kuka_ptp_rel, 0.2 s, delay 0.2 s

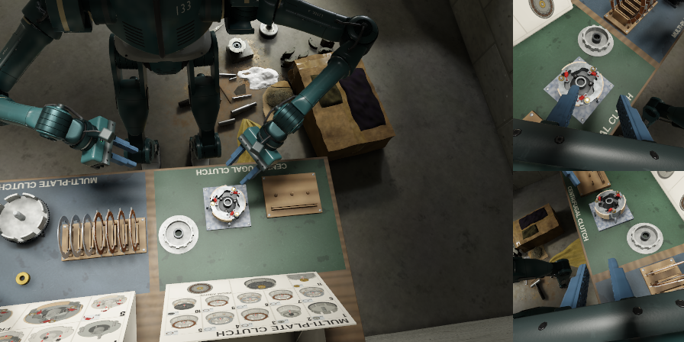R joints 52 45 -40 118 -89 81 -22, 419 -94 1025, 10 66 -75, 99 -14 1, 29. L joints 93 68 -101 118 -82 42 -16, 458 176 967, 32 -57 -76, -87 -49 0, 55. Torso joints 388. Base. Camera 870 35 2036, -35 17 -92, 13 98 13

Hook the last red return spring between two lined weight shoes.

R: PTP_REL {A1 0.00, A2 0.02, A3 0.01, A4 0.06, A5 0.00, A6 0.00, A7 0.04}
L: PTP_REL {A1 0.46, A2 2.54, A3 0.40, A4 1.91, A5 -1.09, A6 0.56, A7 1.78}
